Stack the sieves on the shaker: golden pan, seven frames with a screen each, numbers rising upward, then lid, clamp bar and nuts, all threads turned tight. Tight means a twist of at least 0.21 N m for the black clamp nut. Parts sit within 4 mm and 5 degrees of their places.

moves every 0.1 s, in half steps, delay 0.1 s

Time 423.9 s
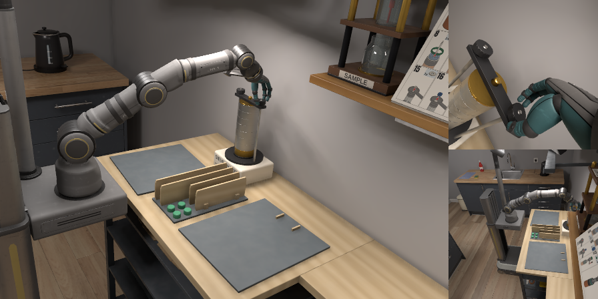C526 R549623611517598506560485578037t513514604i520564605m506564605e459603554

R502500496
hold
hold
hold
R500500500500502500500t500503500i500497500m500497500
R500500500500504500500t500508500i500492500m500491500
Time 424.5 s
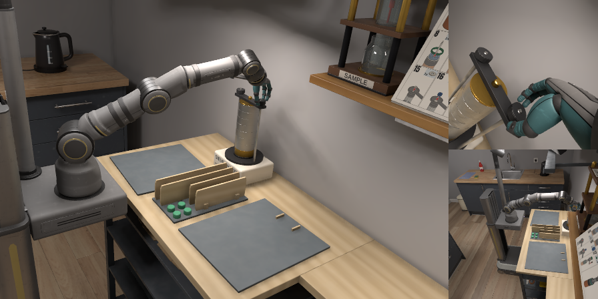C526 R549623611512598517556479581037t513515604i520564605m506564605e462606552

R500498500500506500500t500507500m500493500
R500498500500506500500t501508499i499498500m500497499
R500498500500510500500t502518495i499495498m499495497
R500498500500516500500t503529489i498489496m499490495
R498498501500526500500t503530488i499488496m499489495
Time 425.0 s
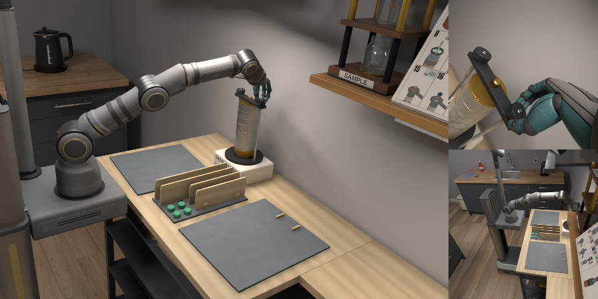C526 R549623610512598516559480578027t513519605i520558605m505558605e460604552

R500498503502536499500t504531488i498485496m500486495
R500498503502544499500
R500498503502548499500
R501498502500550500500t508531488
R501498502500550500500
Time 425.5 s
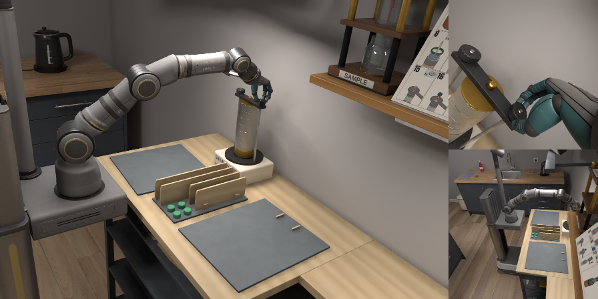C526 R548623611516598513576480562024t507521604i520557605m506558605e453596553

R502498499500550500500t513531488m498485494
R502498499502550499500
R500496500500544497500t516530488
R501496502500538497500
hold
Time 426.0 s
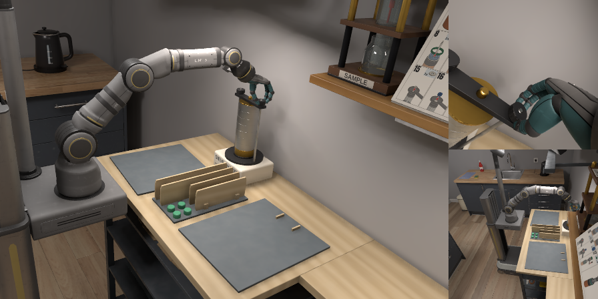C526 R548624611519598507592480533022t505522603i521556605m504556605e448594559

R501496502t517530487i497486495
R500496500500506500500
hold
Rt515530487i497484494m501491496
Rm501494497
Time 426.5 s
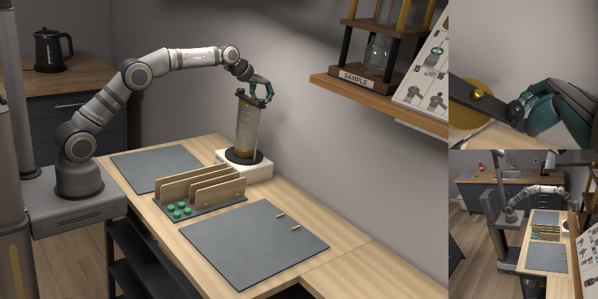C526 R549624609520598504595480523020t509523604i520558605m504552603e447594562

Rt508516496i499491498m500497499
R499496511502498499500t499500500i501500500m499500500
Rt500499500i501501500m499501500
R498498510500494500500t500499500i500502500m500501500
R498500507498486501500t502500500i500502500m500502500
R498500504498474504500t502500499i500503500m500502499
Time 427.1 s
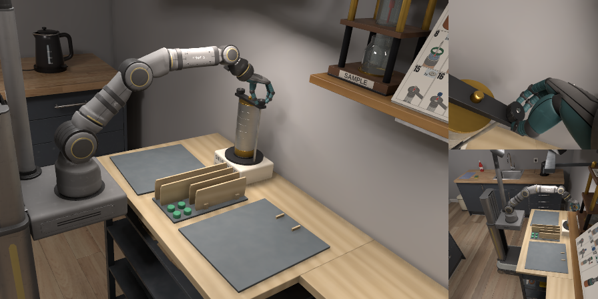C526 R549623610520598505595479523026t507518604i520559605m503555604e447594562

R501500502497466505500t504496500i500504500m501506500
R502500499498460507500t505496500i500502500m501507500
R502500499498458507500t505497501m502506501
R502500499498458507500t502500501m501502501
R503498497496458508500
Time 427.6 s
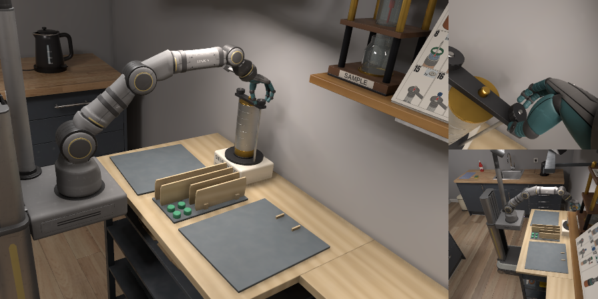C526 R548623611515599507588483544036t512514604i520563605m504563605e451596558

R504500499496458508500
R503500497498464507500t500501500
hold
hold
hold
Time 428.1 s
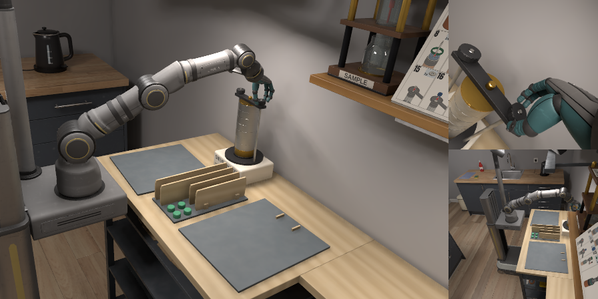C526 R549623611509599508574488567035t513515605i520563605m505563605e460606557

hold
hold
Rt500506500i500494500m500494500
Rt500511500i500489500m500489500
R502498499500502500500t500508498i499497499m500497499
Rt501518495i499495498m500495497
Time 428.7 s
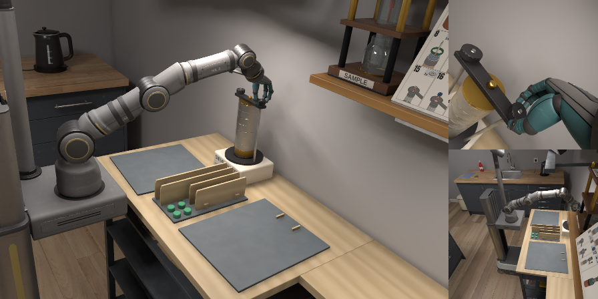C526 R549623611508599508573488567026t513518605i521558606m505557606e460607557

R502500499500504500500t503529489i498489496m500491495
R500498500500504500500t503531488i498487496m500489495
R501498502500510500500t504532487i498485495m500487495
R501498502502516499500
R501498502500524497500m499487495
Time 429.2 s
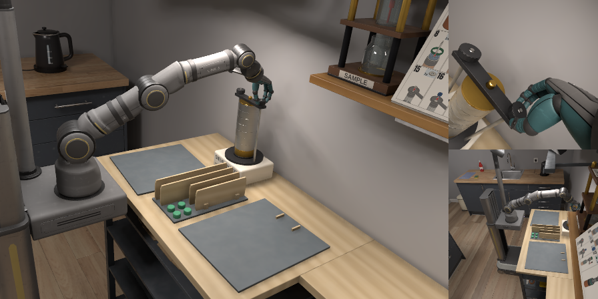C526 R548624610508599508576489564024t512521604i520557605m506557604e460606557

R501498502500530497500i498485496
R501498502500534500500
R503496500500536500500
R503498500500536500500
R503498500502534499500t510531487m499486494
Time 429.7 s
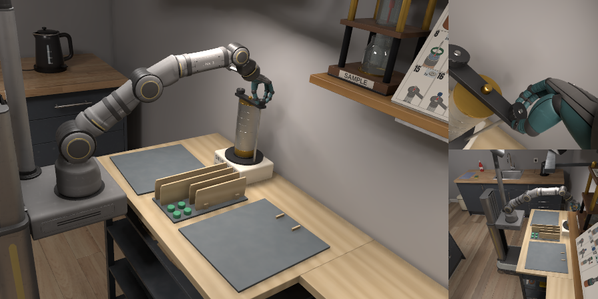C526 R548624611510599506587489547023t507521604i521556605m505558605e455601558

R502498499502524499500
Rt513531487
R503496500
hold
Rt514531487i496486495m500487495
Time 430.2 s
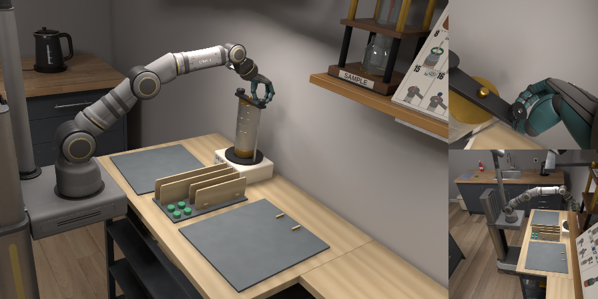C526 R548624611511599505593488536022t507522604i522556605m505557604e453599560

hold
R503498500500508500500t515532487
R501498502500518500500
R501498502499528498500
R501496502500534497500t516532486i497485495
R501496502502536499500
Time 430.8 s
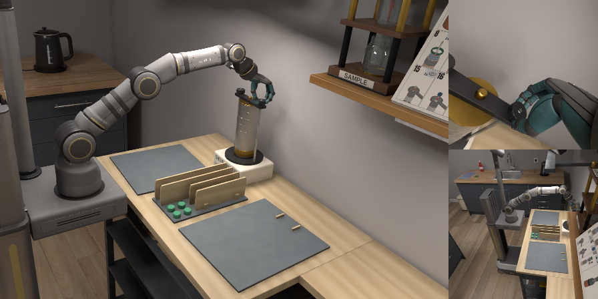C526 R548624610511599503595489530022t507521604i521557605m505556604e453600562

R500498503502534499500
R501498502500528500500
hold
hold
hold
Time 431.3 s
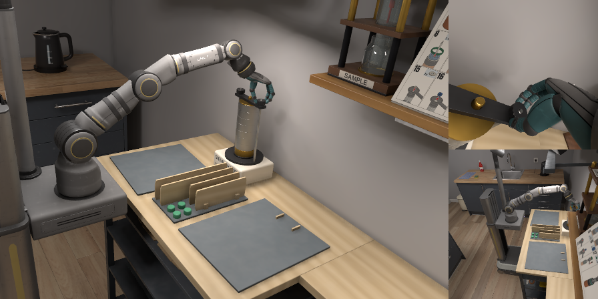C526 R548623611511599501599489510024t512521604i521556605m505557605e453604566

hold
Rt510525492i497489497m500489496
R503498497t504509498i499496499m500496499
R503498497502502499500t500499500i500501500m500501500
R503498497502500499500t500499500i500501500m500501500
R502498499502496499500t501499500i500502500m500502500
R502498499500490497500t501499500i500502500m500503500
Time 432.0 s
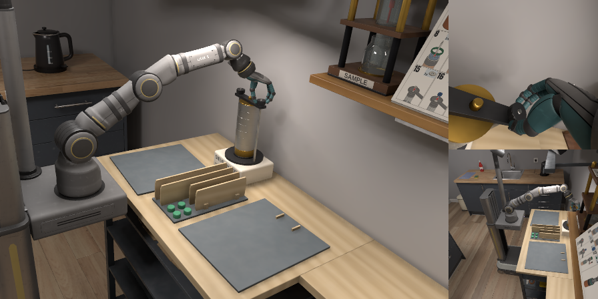C526 R549623611512599501599488510028t511518605i521558605m505559605e453604566

R500494500500480494500t501495499i500505500m500506500
R499488498502472493500t502490499i499511500m500511500
R499478498502466490500t501487499i499513500m500513500
R499470496502466490500t501492500m500508500
R493462495504470489500
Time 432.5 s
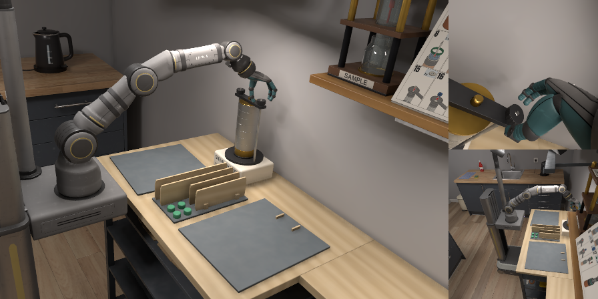C526 R549621611516599504595483526052t513506604i520570605m505571605e451598563

R487456490504476489500
R473452484504484492500
R458452475503490495500t500501500
R442458465502494496500
R428464459
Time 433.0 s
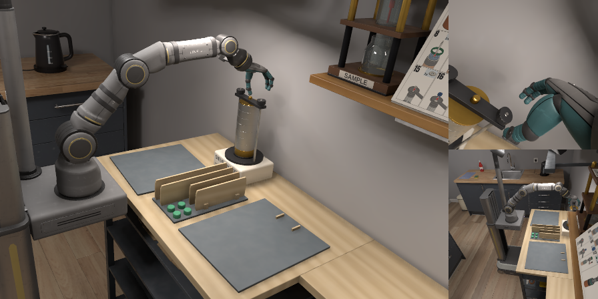C526 R544612608521597509589477539055t513505604i520573605m505573605e445590556

R420472455
R417478455
R425486458
R439494465
R458498475
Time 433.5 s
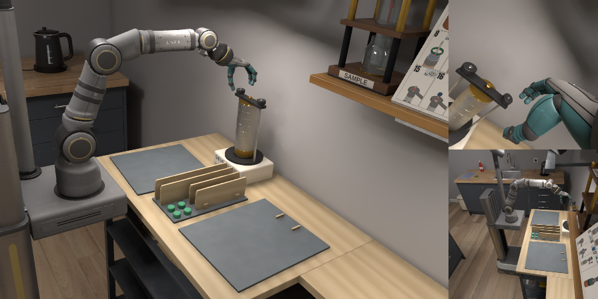C526 R528607599523597510589475539055t513506604i520573605m505573605e428578546

R473500484
hold
R495498497
hold
hold
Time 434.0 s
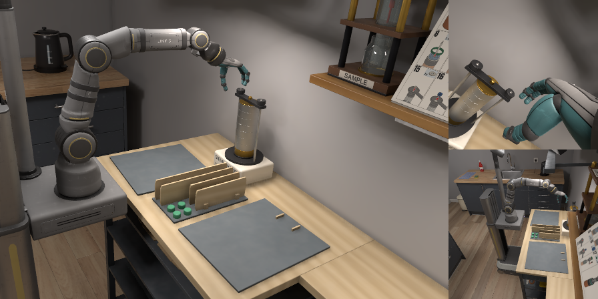C526 R523607597522597510589476539055t513506604i520573605m505573605e422576543

R502500499
hold
hold
hold
hold
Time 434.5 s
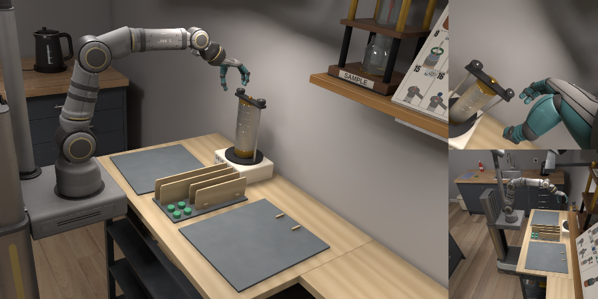C526 R523607597522597510589476539055t513506604i520573605m505573605e422576543

hold
hold
hold
hold
hold
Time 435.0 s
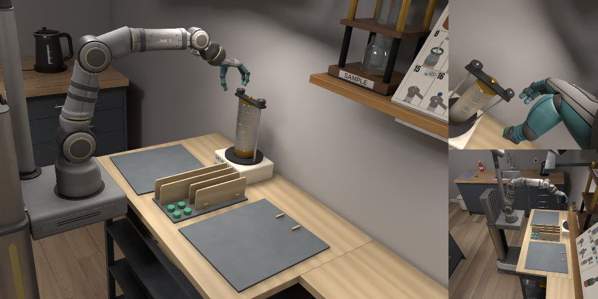C526 R523607597522597510589476539055t513506604i520573605m505573605e422576543

done
